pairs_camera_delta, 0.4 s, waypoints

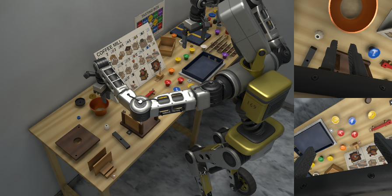R 226 -274 1403, 0 71 70, -81 41 -42, 110. L -202 4 1436, 0 72 70, 50 -61 62, 22. Base. Camera 1140, 0 -71 -70

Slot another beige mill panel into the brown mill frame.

R: position x=+0 y=+0 z=+0 | L: position x=+1 y=+75 z=-79 rotation rx=+0.0 ry=-18.8 rz=-18.2 | base forward=+0 left=+0 turn_left=+0.0
